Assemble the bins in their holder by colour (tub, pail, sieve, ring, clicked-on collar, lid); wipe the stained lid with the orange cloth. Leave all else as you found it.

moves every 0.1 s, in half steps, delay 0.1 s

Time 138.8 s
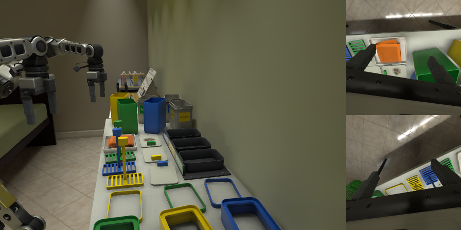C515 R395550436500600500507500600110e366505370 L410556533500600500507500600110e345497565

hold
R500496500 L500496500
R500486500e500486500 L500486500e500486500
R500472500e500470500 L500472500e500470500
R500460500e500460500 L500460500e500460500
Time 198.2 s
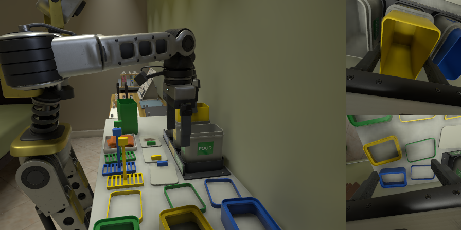C515 R500549390500600500474500597110e442500348 L517562500513599503478500598087e456505547

L500526500
L500512500
hold
hold
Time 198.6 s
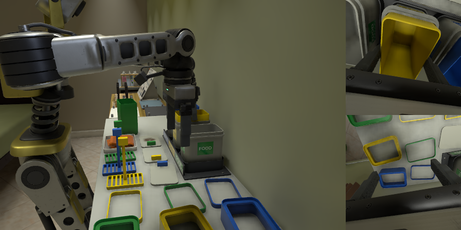C515 R500549390500600500474500597110e442500348 L517568500513599503478500598087e456508546

L498504500500500500518
hold
hold
hold
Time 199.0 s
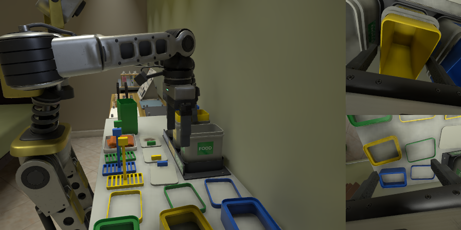C515 R500549390500600500474500597110e442501348 L517569500513599503478500598105e456508546

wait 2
L502486500
L500468500500502500500
L496442502500510498500
Re498500500 L487422505501520494500e493456525
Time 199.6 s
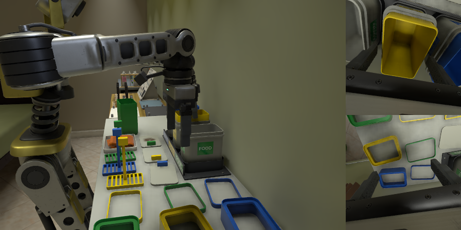C515 R500549390500600500474500597110e442500348 L517561500514599503482500598105e455505548

L469418511501528492500e483454546
L446426516501532492500e471460563
L427442523501534494500
L415458525501534494500
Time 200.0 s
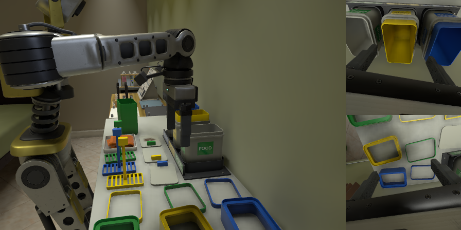C515 R500549390500600500474500597110e442500348 L508547503520598500502500600105e452498556

L410474533499534492500
L411486541497534492500
L414496549497534494500
L418504556498534496500
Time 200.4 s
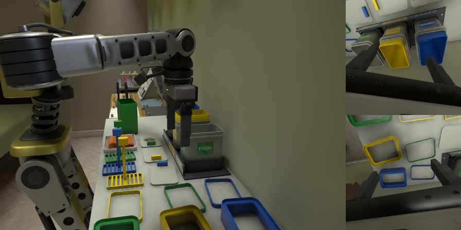C515 R500549390500600500474500597110e442501348 L489541511526596493527500596105e440496574

L421510562496534496500
L427514567497534494500e388514571
L430518571497534494500
L432520571494534495500
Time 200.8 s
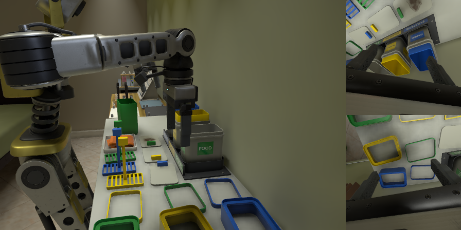C515 R500549390500600500474500597110e442500348 L470544527528594482554500584105e411500594

L436522572494534495500
L438524574495536493500
L438524576495536493500
L438524576494534495500
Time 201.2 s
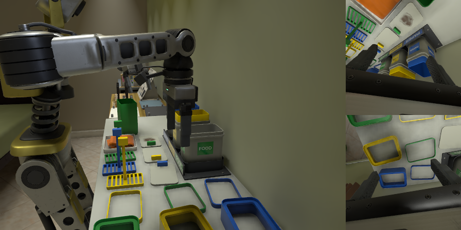C515 R500549390500600500474500597110e442500348 L458548541526592472572500569105e388503599

L440524576494534495500
L440526576494534495500
L442524572494534495500
L447522565494530497500e451498485
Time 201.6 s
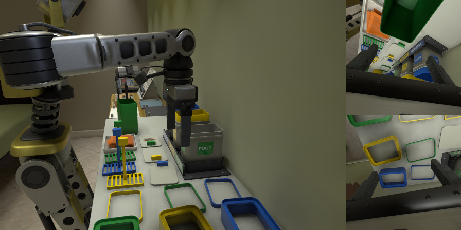C515 R500549390500600500474500597110e442500348 L444554558521590461587500549105e364501596

L461518546496522498500
L477512528498514498500
L489506513500508500500
L498502504
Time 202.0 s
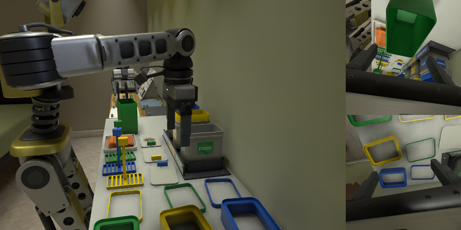C515 R500549390500600500474500597110e442500348 L436557567517588456594500535105e356500593

hold
hold
L498514498
L498530498
L498546500
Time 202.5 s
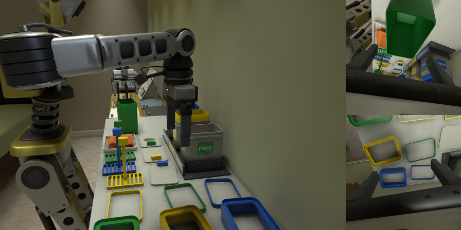C515 R500549390500600500474500597110e442500348 L436559567517588456594500535105e356500593

L498554500
L498546500
L500530500
L500514500
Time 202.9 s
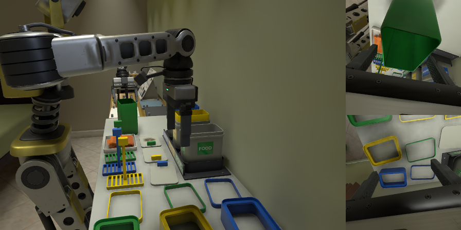C515 R500549390500600500474500597110e442500348 L436569567516588456594500535105e358500594

hold
hold
L500500500502500500475
hold
